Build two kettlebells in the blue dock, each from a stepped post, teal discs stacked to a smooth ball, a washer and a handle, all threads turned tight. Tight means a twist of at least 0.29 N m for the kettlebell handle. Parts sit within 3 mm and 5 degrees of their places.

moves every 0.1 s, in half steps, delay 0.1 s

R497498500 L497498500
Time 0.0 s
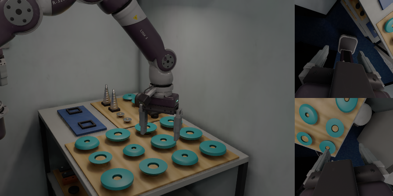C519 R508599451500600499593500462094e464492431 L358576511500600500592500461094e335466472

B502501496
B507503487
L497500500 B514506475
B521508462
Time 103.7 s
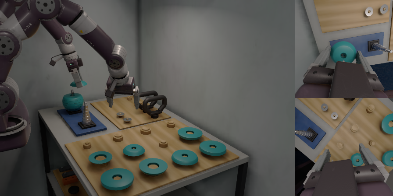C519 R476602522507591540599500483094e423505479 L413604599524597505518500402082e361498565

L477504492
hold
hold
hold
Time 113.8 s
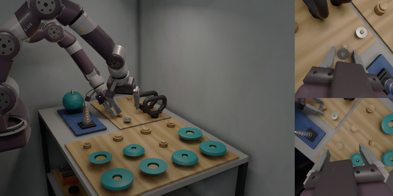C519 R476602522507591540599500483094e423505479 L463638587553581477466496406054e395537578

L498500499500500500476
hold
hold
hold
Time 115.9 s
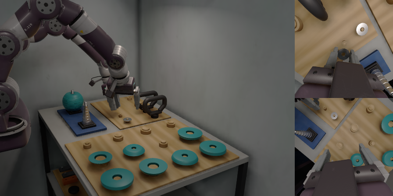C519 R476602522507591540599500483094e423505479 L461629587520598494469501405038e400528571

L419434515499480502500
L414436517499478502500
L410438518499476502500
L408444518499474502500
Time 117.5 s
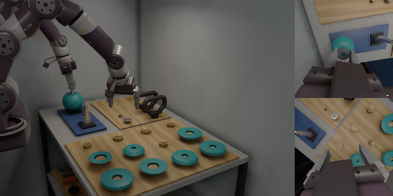C519 R476602522507591540599500483094e423505479 L408607598521598504518500402038e361499565

hold
L500508500
L500518500
L500522500
L500518500
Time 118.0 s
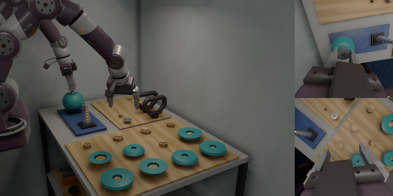C519 R476602522507591540599500483094e423505479 L409609598521598504518500402038e362500567

L498510499
hold
hold
hold
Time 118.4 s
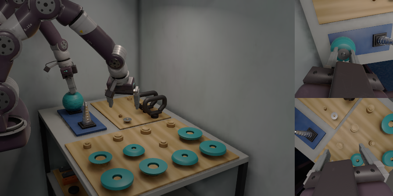C519 R476602522507591540599500483094e423505479 L409612598521598504518500402038e364501568

L499506498
L499512498500500500514
L498510499
hold
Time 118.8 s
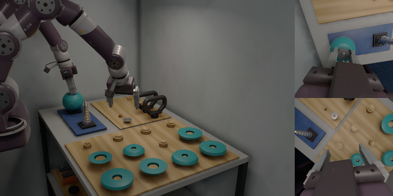C519 R476602522507591540599500483094e423505479 L409613598521598504518500402038e365502568

hold
L498498499
L498480499
L500456494500504500500
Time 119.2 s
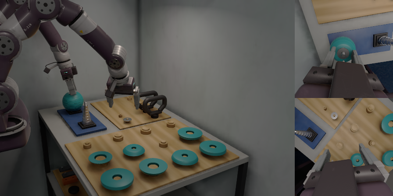C519 R476602522507591540599500483094e423505479 L409613598521598504518500402052e365502568

L505436474499516498500
L511432455495526495506
L515444446494534492500
L516462442494536490513
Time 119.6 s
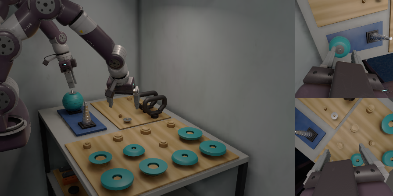C519 R476602522507591540599500483094e423505479 L410600592523597499505498400058e357497560

L518474443494538490500
L516480442494538492507
L514486442494538490500
L513490439493536490507
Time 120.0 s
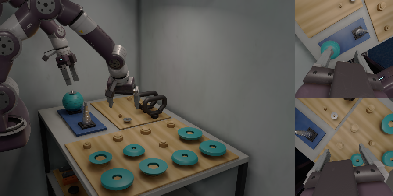C519 R476602522507591540599500483094e423505479 L414595580528595489477496403072e354496556

L513494439492536492500
L514496442494538490507
L514500442494538490500
L512504441492538492508
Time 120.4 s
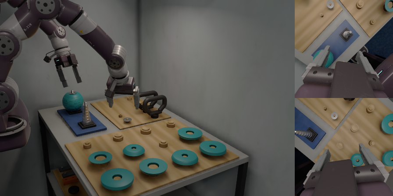C519 R476602522507591540599500483094e423505479 L417594569529593479454494411086e354496555

L512508441493538490500
L512510441494536490500
L512514441494536490500e529508502
L512520441494538490500e534510503
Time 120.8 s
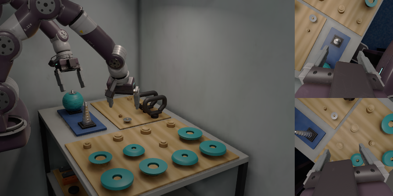C519 R476602522507591540599500483094e423505479 L421597555527590466429495430094e360498555

L512528441493538490500e541516503
L510536443493536490500e547522503
L509552444494534490500
L508568448496532493500
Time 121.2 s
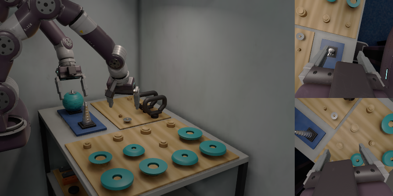C519 R476602522507591540599500483094e423505479 L424604542522587455412498452094e370502555

L505566466497522495500
L500556484497510495500
L497532495
hold
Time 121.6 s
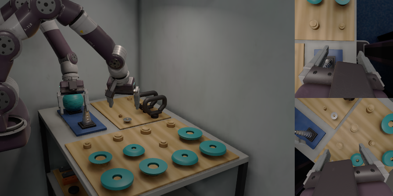C519 R476602522507591540599500483094e423505479 L425616536518585451406499465094e378509556

hold
L498498499500500500500
hold
hold
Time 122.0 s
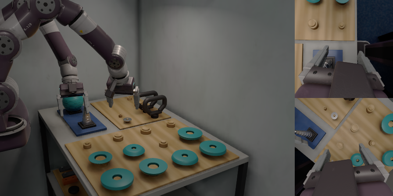C519 R476602522507591540599500483094e423505479 L425617536518585450406500465094e379509556

hold
B500493500
B500482500
B500470500
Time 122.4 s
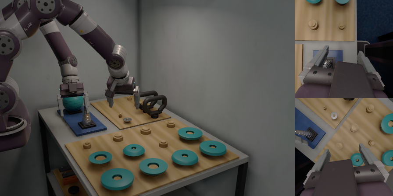C519 R477602520507592540599500483094e425505476 L426617534519584450406500465094e381509553

B500459501
B500449501
B500442501
B500438501
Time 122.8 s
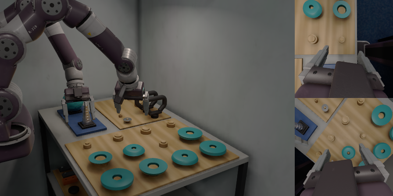C519 R487602504507591540599500483094e432505463 L435617518519585450406500465094e388510541

B500436501
B500437500
B500440500
B500446501
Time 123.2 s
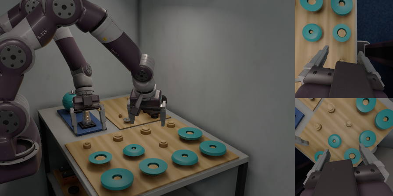C519 R502602477506591540599500484094e449505435 L451618491518585451406500465094e405509512

B500454501
B500465500
B500478500
B500490500
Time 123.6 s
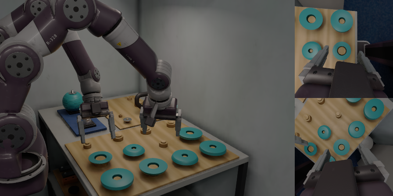C519 R510603464506591540599500484094e456505423 L459618478518585451407500464094e412509500

hold
hold
hold
hold
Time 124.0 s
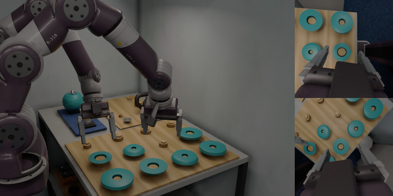C519 R510602464506591540599500484094e458505421 L459617478519585450407500464094e413509498

hold
hold
hold
hold
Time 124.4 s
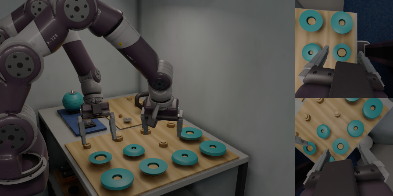C519 R510602464506591540599500484094e458505421 L459617478519585450407500464094e413509498

hold
hold
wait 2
L499520498
L499544498
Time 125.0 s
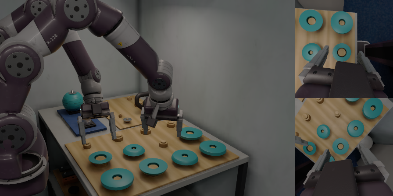C519 R510602464506591540599500484094e458505421 L459618478519585450407500464094e413509498

L501560496500502500500
L501562496
L499554498
L498540499
